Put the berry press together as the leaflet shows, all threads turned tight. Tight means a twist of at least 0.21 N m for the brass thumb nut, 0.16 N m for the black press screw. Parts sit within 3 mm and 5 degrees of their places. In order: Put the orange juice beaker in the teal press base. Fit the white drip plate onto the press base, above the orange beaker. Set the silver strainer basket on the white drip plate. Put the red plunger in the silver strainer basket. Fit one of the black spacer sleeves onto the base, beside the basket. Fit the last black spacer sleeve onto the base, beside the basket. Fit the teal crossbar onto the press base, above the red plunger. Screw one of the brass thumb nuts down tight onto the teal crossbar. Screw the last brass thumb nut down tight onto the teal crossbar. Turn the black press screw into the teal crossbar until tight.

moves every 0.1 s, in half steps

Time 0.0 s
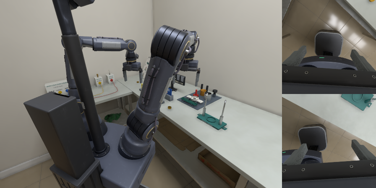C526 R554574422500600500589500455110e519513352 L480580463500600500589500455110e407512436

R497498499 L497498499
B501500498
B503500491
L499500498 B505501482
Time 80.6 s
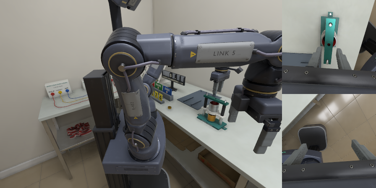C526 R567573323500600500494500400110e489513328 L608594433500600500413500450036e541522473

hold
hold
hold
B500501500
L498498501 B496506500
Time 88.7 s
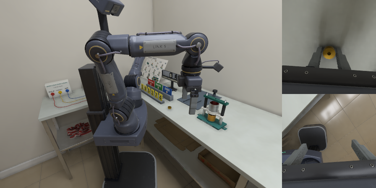C526 R541573366500600500493500400110e464513372 L478648640500600500586500551029e494553572

hold
hold
L499498498500500500495
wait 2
L499476498
L499450498
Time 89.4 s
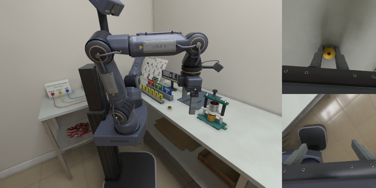C526 R541573366500600500493500400110e464513372 L478646640499600500586501551029e494553572

L501416497
L505398493
L520402475
L538420453499498498500
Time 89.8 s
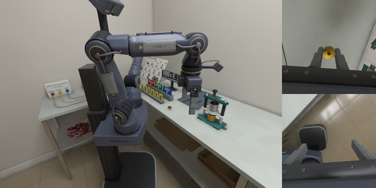C526 R541573366500600500493500400110e464513372 L481627636500600500586500551029e493543565

L559442429500496500500
L574460411500496500500
L583472399500496500500
L585476398500496500500
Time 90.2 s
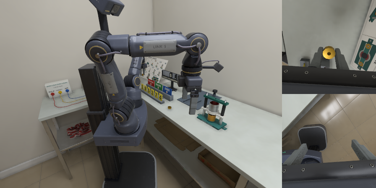C526 R542573366500600500493500400110e464513372 L497619618500600501585500553029e495528550

L586476397498494501500
L585476398497494499500
L586476397499496498500
L587476395499496498500
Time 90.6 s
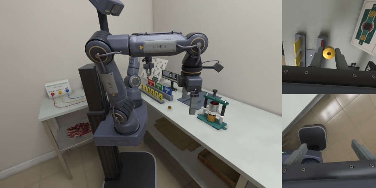C526 R542573366500600500493500400110e464513372 L515614597500600500583500556029e489518536

L587476395500494500500
L586478397
L586478400500496500500
L587476399497494499500
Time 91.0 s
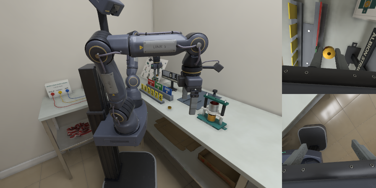C526 R542573366500600500493500400110e464513372 L534610575500600501581500559029e482514530

L588476396497494499500
L585476396500494500500
L581478396500494500500
L576478392499494498500
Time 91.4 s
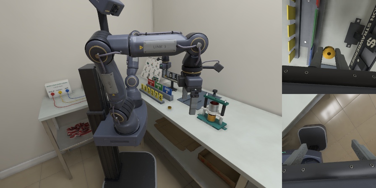C526 R542573366500600500493500400110e464513372 L552605553499600500578500562029e484514529

L568478385499496498500
L554476381499496498500
L550476379499494498500
L550476374
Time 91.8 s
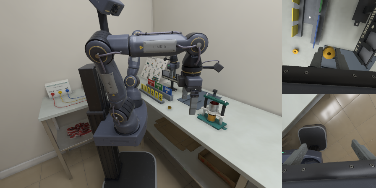C526 R542573366500600500493500400110e463513372 L564600528500600500576500565029e490514527

L550478379500496500500
L553478375498494501500
L552478378
L551476376499496498500
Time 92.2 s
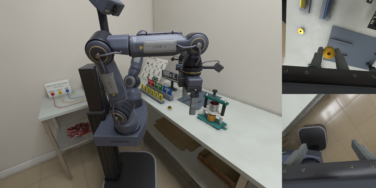C526 R542573366500600500493500400110e463513372 L576596502499600500574500567029e501515520

L551476376499496498500
L550476379500494500500
L550478379500494500500
L550478379e563530434
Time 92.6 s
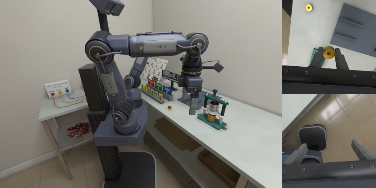C526 R542574366500600500493500400110e463513372 L587591476499600500571500570029e514519507

L552478378499496498500e565538428
L551478381499494498500
L547482385
L541490398500496500500
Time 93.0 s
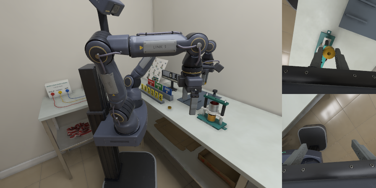C526 R542574366500600500493500400110e463514372 L597588451500600500569500572029e527528490

L527508438
L511522475
L502518499
hold
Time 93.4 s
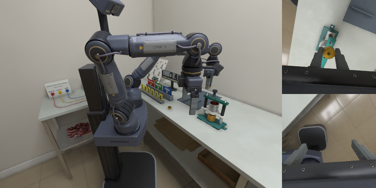C526 R542573366500600500493500400110e463514372 L600591445499600500568500573029e531533483

L498498504499500498500
hold
hold
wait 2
L498500504
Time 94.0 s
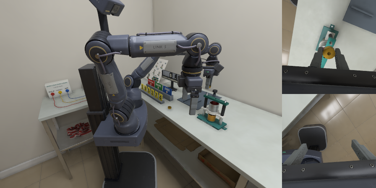C526 R542574366500600500493500400110e463514372 L600591445500600500568500573029e531533483

L499500505
hold
hold
hold
L499512503
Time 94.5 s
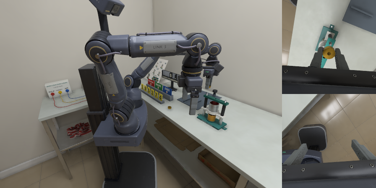C526 R542574366500600500493500400110e463514372 L600591446500600500568500573029e531533484

L501526506
L501534506
L501532506
L499526503
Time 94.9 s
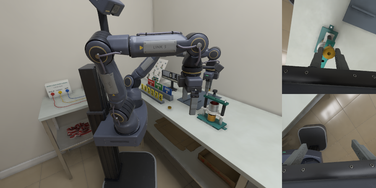C526 R542574366500600500493500400110e463514372 L601598446500600500568500573029e532533484

L499520503
L498516501
L497512502
L497506502
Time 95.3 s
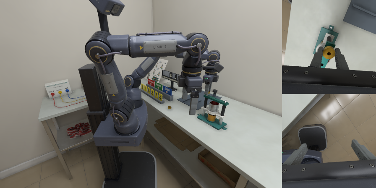C526 R542574366500600500493500400110e463514372 L601601447500600500568500573029e532534484

hold
L498498501
hold
L498500501
L498504501
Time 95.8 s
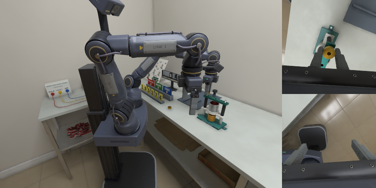C526 R542574366500600500493500400110e463514372 L601602446500600500568500573029e532534484

L497510502500508500500
L497508502500548500500
L498502501500594500500
L497500502500618500500
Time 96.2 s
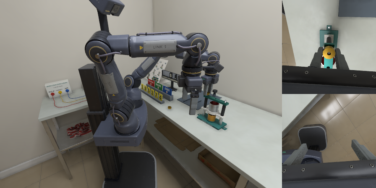C526 R542574366500600500493500400110e463514372 L601603447500600500593500536029e533534486

L497500502500622500500e517510525
L497500502500620500500
L497500502498620501500
L497500502498620501500
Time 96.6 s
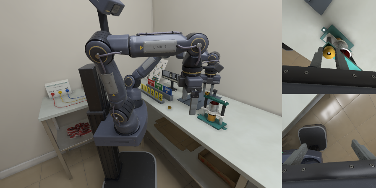C526 R542574366500600500493500400110e463513372 L601604447500600500588500452029e536536491

L497500502500620500500
L497498502500622500500
L497498502500624500500
L497498502500620500500
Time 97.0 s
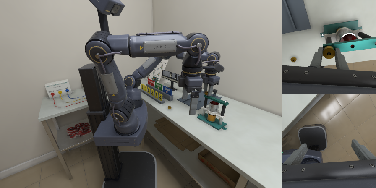C526 R542574366500600500493500400110e463513372 L601604447500600500529500404029e538538494

L497498502500622500500
L497498502500622500500e516518516
L497498502500620500500
L497498502500620500500
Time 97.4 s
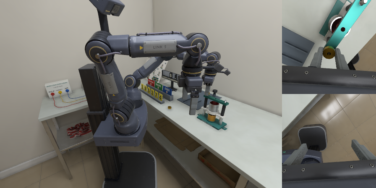C526 R542574366500600500493500400110e463514372 L601604447500600500446500416029e540541497

L497498502500624500500
L497498502500620500500
L497498502500620500500
L498498501500620500500e514518513
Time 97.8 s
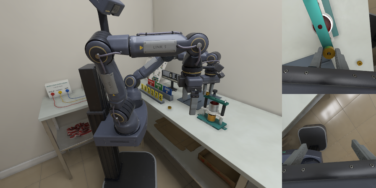C526 R542574366500600500493500400110e463514372 L601604447500600500400500500029e542543499

L498498501500622500500
L498498501500622500500
L498498501500620500500
L498498501500620500500
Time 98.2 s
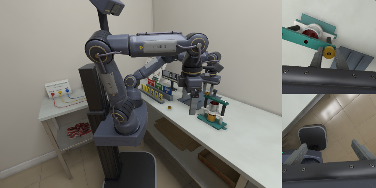C526 R541574366500600500493500400110e463513372 L601604447500600500436500576029e545546502

L498498501500622500500e511520507
L498498501498624501500
L498498501498620501500
L498498501500620500500
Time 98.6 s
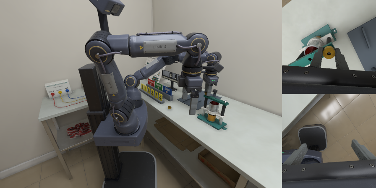C526 R542573366500600500493500400110e463513372 L601604447500600500518500598029e547549503

L498498501499614498500
L498498501497574499500
hold
L498498501500504500500
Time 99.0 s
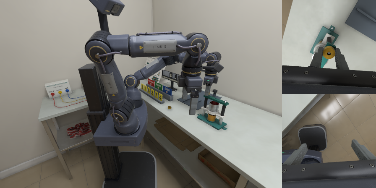C526 R542573366500600500493500400110e463513372 L601604447500600500558500582029e547551504

L498498501500500500500
L498498501500500500510
L498498501500500500507
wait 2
L497498502500492500500
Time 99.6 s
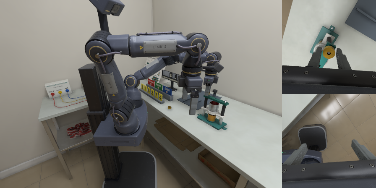C526 R542574366500600500493500400110e463513372 L601604447500600500558500581036e547551504

L497498502500454500500e500502500
L497498502500412500500
L498498501500386500500
L498498501500382500500
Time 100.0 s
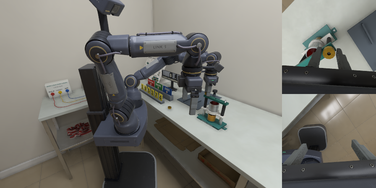C526 R542574366500600500493500400110e463514372 L601604447500600500519500598036e547549503

L497498502500384500500
L497498502500382500500e494490494
L498498501500384500500
L499500503500382500500
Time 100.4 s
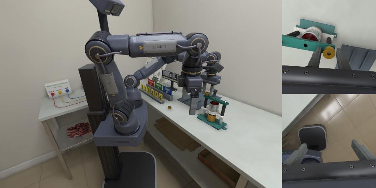C526 R542573366500600500493500400110e463514372 L601604447500600500431500572036e545547502

L498498501500384500500
L497498502500382500500
L497498502500384500500
L498498501500382500500e494492490
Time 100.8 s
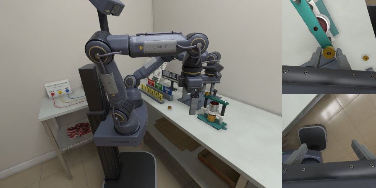C526 R542574366500600500493500400110e463514372 L601604447500600500400500497036e542543500

L498498501500382500500
L499500503500382500500
L497498502500384500500
L497498502500384500500
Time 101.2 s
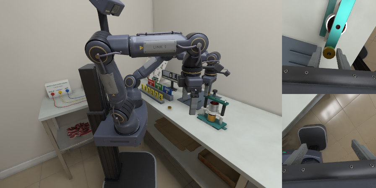C526 R542574366500600500493500400110e463514372 L601604447500600500437500423036e541541497

L498498501500384500500
L498498501500382500500e495494487
L498498501500382500500
L499498503500382500500
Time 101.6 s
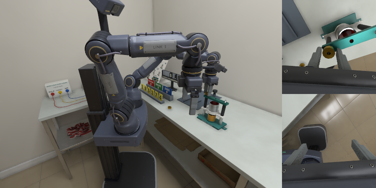C526 R542573366500600500493500400110e463514372 L601604447500600500516500401036e539539494

L498498501500384500500
L498498501500384500500
L497498502500384500500
L497498502500384500500
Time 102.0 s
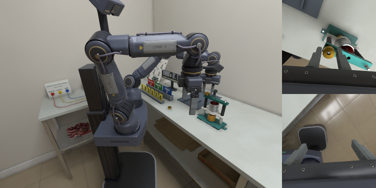C526 R542574366500600500493500400110e463514372 L601604447500600500584500446036e536537491

L497498502500382500500e493494488
L499498503499390498489
L499498503499430498500
hold
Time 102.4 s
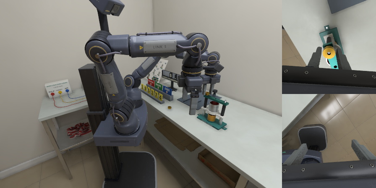C526 R542574366500600500493500400110e463513372 L601603447500600500599500515036e535535488

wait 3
L497500502500500500495
hold
hold
L497500502500548500500
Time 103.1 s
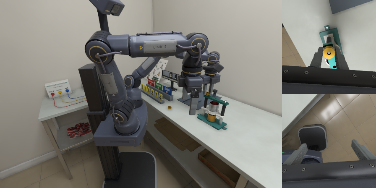C526 R542574366500600500493500400110e463513372 L601603447500600500599500517029e534535488

L497500502500594500500
L497500502500618500500
L498500501500616500500
L498500501500618500500
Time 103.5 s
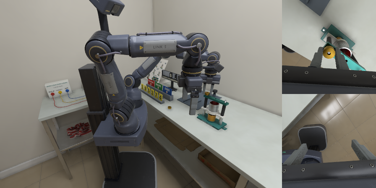C526 R542574366500600500493500400110e463513372 L601603447500600500584500446029e536536491

L498500501500618500500
L498500501500618500500e515514519
L498500501500616500500
L497500502500618500500
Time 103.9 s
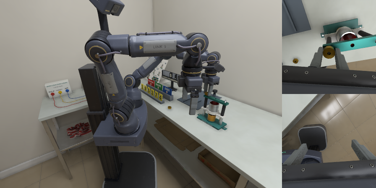C526 R542573366500600500493500400110e463513372 L601603447500600500514500401029e539539495

L497500502500616500500
L498500501500618500500
L498500501500616500500
L498500501500618500500
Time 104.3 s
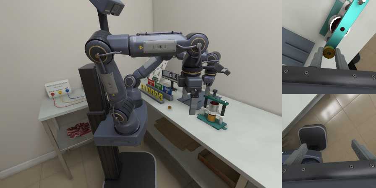C526 R542574366500600500493500400110e463513372 L601603447500600500444500417029e541541497

L498500501500618500500e515520514
L498500501500620500500
L498500501500618500500
L498500501500618500500
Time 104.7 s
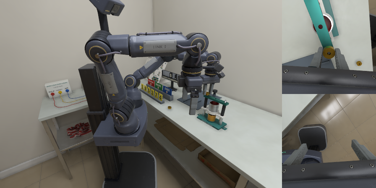C526 R542573366500600500493500400110e463513372 L601604447500600500400500498029e543544500

L498500501500618500500
L498500501500618500500
L497500502498616501500
L497500502498616501500e513520511
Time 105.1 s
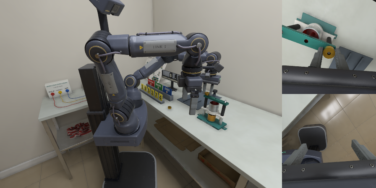C526 R542574366500600500493500400110e463513372 L601604447500600500433500574029e545546502

L497500502500616500500
L498500501500618500500
L498500501500616500500
L498500501500616500500
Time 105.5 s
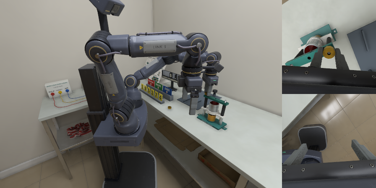C526 R541573366500600500493500400110e463513372 L601604447500600500510500599029e547549503

L498500501500610500500e509520508
L497500502500572500500
hold
hold
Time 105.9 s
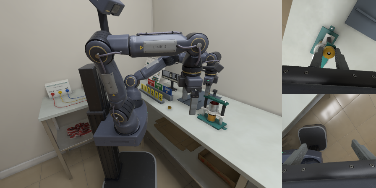C526 R542574366500600500493500400110e463513372 L601604447500600500559500581029e548552504

L498500501500500500500
hold
hold
L498500501500500500510
L497500502500500500507
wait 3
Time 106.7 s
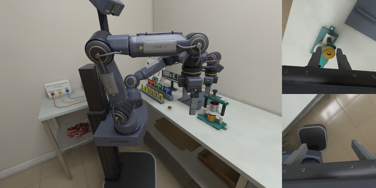C526 R542574366500600500493500400110e463513372 L601604447500600500559500581036e548552504

hold
L498498501500492500500
L498498501500454500500
L498498501500410500500
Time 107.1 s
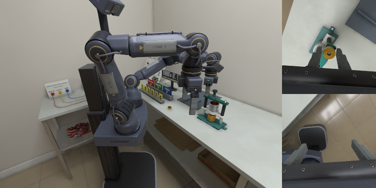C526 R542573366500600500493500400110e463513372 L601604447499600500548500588036e548551504

L498496501499388498500
L498496501499382498500
L498498501500382500500
L498500501500384500500e496494493
